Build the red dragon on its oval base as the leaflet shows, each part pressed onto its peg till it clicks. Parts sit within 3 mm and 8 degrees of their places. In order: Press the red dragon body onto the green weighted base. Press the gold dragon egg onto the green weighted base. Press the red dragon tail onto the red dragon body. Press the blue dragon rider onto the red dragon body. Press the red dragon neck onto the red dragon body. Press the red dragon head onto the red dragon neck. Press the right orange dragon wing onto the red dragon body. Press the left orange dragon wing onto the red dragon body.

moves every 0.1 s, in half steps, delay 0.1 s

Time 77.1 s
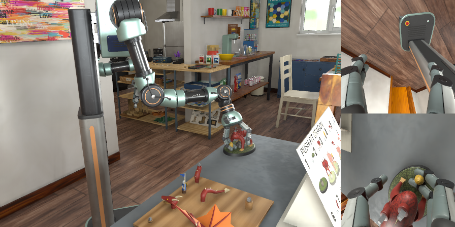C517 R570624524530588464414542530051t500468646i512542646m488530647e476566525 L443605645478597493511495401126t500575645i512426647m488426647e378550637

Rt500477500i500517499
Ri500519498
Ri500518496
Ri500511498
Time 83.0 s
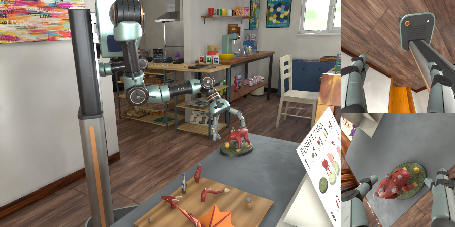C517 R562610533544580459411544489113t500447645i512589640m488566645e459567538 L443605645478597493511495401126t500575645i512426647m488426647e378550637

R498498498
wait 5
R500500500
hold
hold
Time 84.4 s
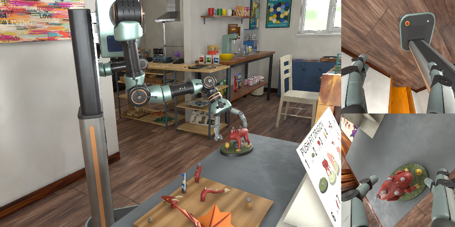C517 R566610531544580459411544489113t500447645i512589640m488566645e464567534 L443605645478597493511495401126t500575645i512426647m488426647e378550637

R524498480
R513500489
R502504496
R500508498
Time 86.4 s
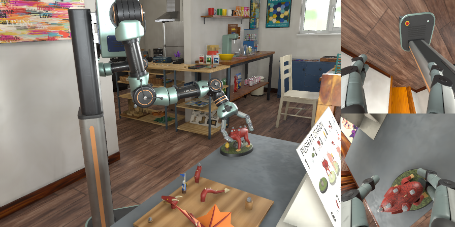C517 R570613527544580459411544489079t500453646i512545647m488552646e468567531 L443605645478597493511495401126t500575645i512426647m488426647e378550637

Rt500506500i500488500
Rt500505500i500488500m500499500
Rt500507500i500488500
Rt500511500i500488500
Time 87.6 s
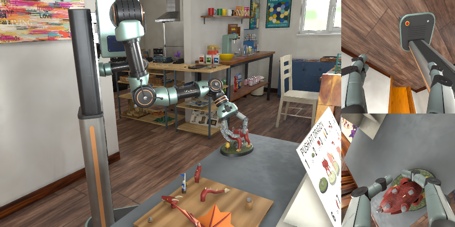C517 R570614527544580459411544489020t500488639i512509642m488541647e467567531 L443605645478597493511495401126t500575645i512426647m488426647e378550637

Rt500511497i500489497m500481496
Rt500508499i500490499m500485497
Rt500484508i500518506m500494502
Rt500482508m500493503
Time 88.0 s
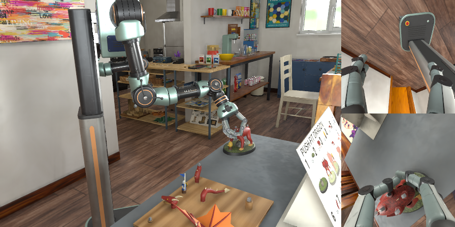C517 R570613527544580459411544489000t500497638i512502642m488524644e467567531 L443605645478597493511495401126t500575645i512426647m488426647e378550637

R498490500i500516504
R496478500m500493500
R490470495m500494500
R485466491m500499499
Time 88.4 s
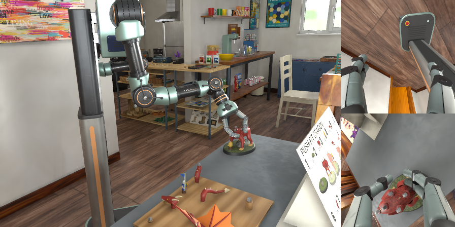C517 R570610527544580459411544489022t500479645i512519647m488518647e467567531 L443605645478597493511495401126t500575645i512426647m488426647e378550637

R477460482m500502499
R472450476
R470468473508510497500m500502500
R474502472521524494500
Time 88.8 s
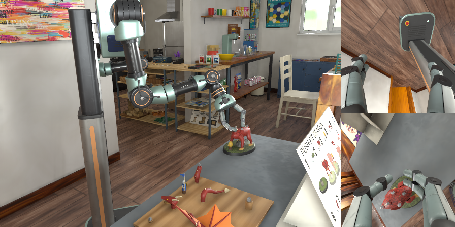C517 R565601523544580460411545490023t500479645i512519647m488519646e463568527 L443605645478597493511495401126t500575645i512426647m488426647e378550637

R476538472531536490500
R479558468537546489500
R475568466539552491500
R473568464537554491500
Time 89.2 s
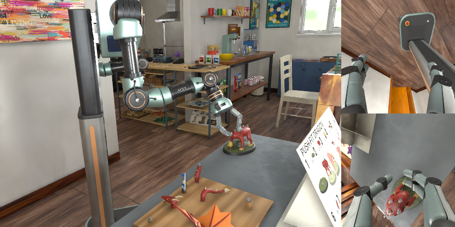C517 R560610517540586467417549527023t500479645i512519647m488520647e460567513 L443605645478597493511495401126t500575645i512426647m488426647e378550637

R473560466533550493500
R474548472526542496500
R482532480518530497500
R489518489510518499500
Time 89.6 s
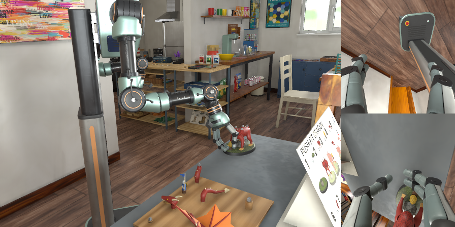C517 R554623511534590474435542563023t500479645i512519647m488520647e458566504 L443605645478597493511495401126t500575645i512426647m488426647e378550637

R495508494504508500500
hold
R500498500
hold
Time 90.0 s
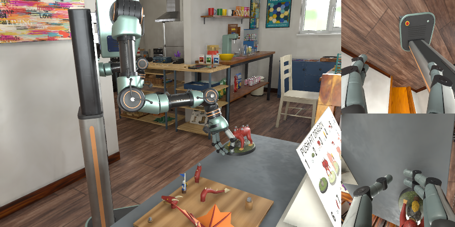C517 R553624509532591475438541568023t500479645i512519647m488520647e458565502 L443605645478597493511495401126t500575645i512426647m488426647e378550637

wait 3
R500498502
hold
hold
R498498500
hold
hold
R500490500e500490498 L498490500e500490500
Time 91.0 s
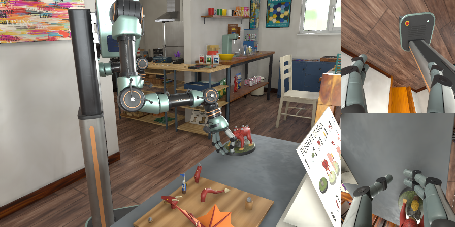C517 R553624510532591475438541568023t500479645i512519647m488520647e458566503 L443605645478597493511495401126t500575645i512426647m488426647e378550637

R500474500e500476498 L498474500e500476500
R500458500e500462498 L500460500e500464502
R498450500e500458496 L500450500e500460504
R498450500e500458496 L498450500e500458504
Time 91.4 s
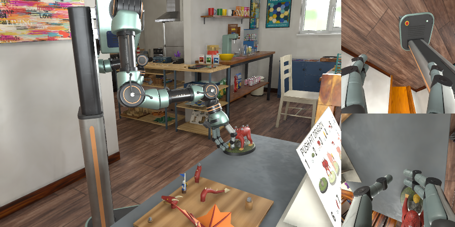C517 R554616510532591475438541568023t500479645i512519647m488520647e459559502 L443597645478597493511495401126t500575645i512426647m488426647e378543638

R498456500e500460498 L498456500e500460502
R498458500e500460498 L498460500e500460500
R500458500e500458500 L500460500e500458500
R500460500e500458500 L498460500e500458500
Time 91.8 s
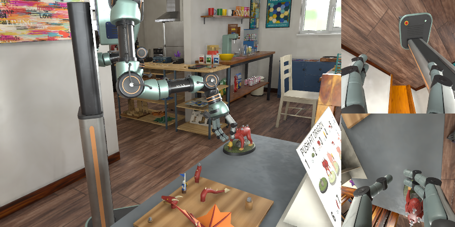C517 R553607510532591475438541568023t500479645i512519647m488520647e459550502 L443588645478597493511495401126t500575645i512426647m488426647e378535638

R500462502e500458502 L498462500e500458498
R498476500e500466504 L498476500e500464496
R498490500
hold
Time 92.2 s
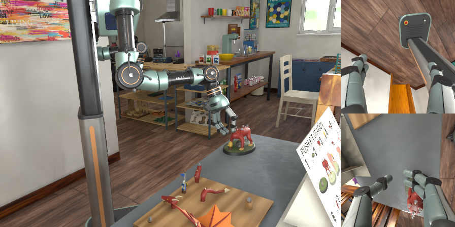C517 R553602510532591475438541568023t500479645i512519647m488520647e459543503 L443583645478597493511495401126t500575645i512426647m488426647e378527637

hold
hold
hold
B500500498
B499500490
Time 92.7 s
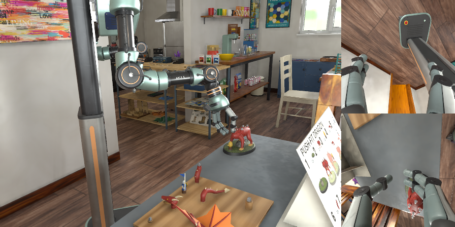C517 R553602509532591475439541568023t500479645i512519647m488520647e458543503 L443583644478597493511495401126t500575645i512426647m488426647e378528637

B498500484
B498500487
hold
hold
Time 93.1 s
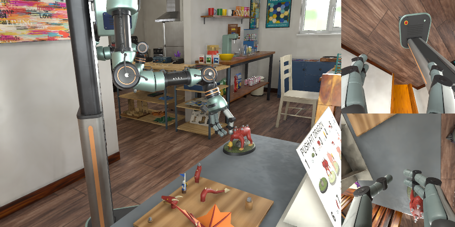C517 R550602505531591474441541570023t500479645i512519647m488520647e455543501 L445583644478597494507495400126t500575645i512426647m488426647e379528639

hold
R500500500500502500500
R493500491506512498500
R482500480514526499500
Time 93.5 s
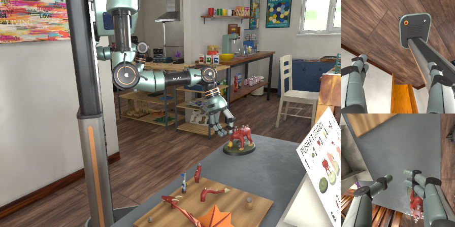C517 R550602505531591474444540572023t500479645i512519647m488520647e455543500 L445583644478597494507495400126t500575645i512426647m488426647e379528639

R471502468522544498500
R461504457526560498500
R460504451528566498500
R460502449526568500500
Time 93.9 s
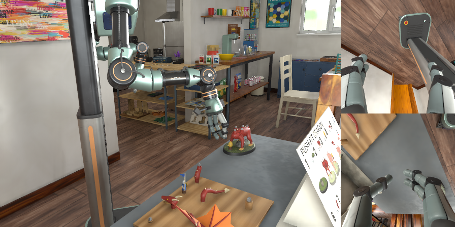C517 R543603496523595480478525594023t500479645i512520647m488520647e453538486 L445583644478597494507495400126t500575645i512426647m488426647e379528639

R460502449524570500500
R462504451522568500500
R462504449520570502500
R464504447518572503500
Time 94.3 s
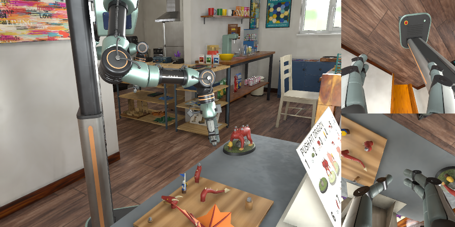C517 R534604485514598486528509595023t500479645i512520647m488520647e452527470 L445583644478597494507495400126t500575645i512426647m488426647e379528639

R466504447516572501500
R468504447514572501500
R470502447512572503500
R472502446512574503500
